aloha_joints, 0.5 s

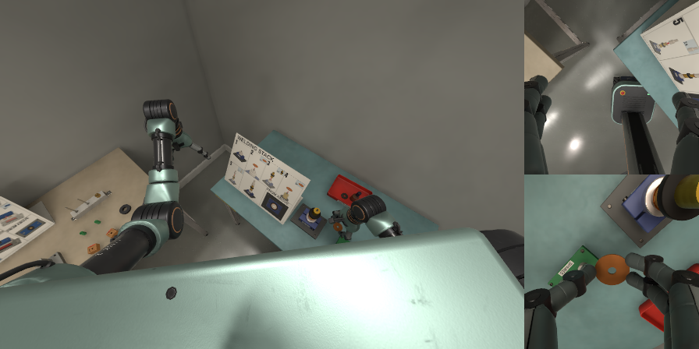R joints -32 33 117 28 -81 13, 261 -350 154, 1 0 -100, 100 3 1, 30, tips 0 -25 145, 12 22 146, -12 23 147. L joints 33 0 80 0 -113 90, 573 239 311, 0 0 -100, 0 -100 0, 126, tips 0 75 145, 12 -74 147, -12 -74 147. Torso joints 936. Base. Camera 120 -9 901, 50 -6 -86, -12 -99 0
[0.573, 0.004, 1.397, 0.003, -1.969, 1.570, 1.00, 0.000, 0.075, 0.145, 0.012, -0.074, 0.147, -0.012, -0.074, 0.147, -0.552, 0.579, 2.043, 0.487, -1.415, 0.225, 0.24, 0.000, -0.025, 0.145, 0.012, 0.022, 0.146, -0.012, 0.023, 0.147, 0.936, 0.000, 0.000, 0.000]

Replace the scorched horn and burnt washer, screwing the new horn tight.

[0.571, 0.004, 1.401, 0.004, -1.971, 1.570, 1.00, 0.000, 0.075, 0.145, 0.012, -0.074, 0.147, -0.012, -0.074, 0.147, -0.262, 0.221, 2.077, 0.222, -1.801, 0.080, 0.12, 0.000, -0.021, 0.144, 0.012, 0.020, 0.146, -0.012, 0.019, 0.146, 0.936, 0.000, 0.000, 0.000]
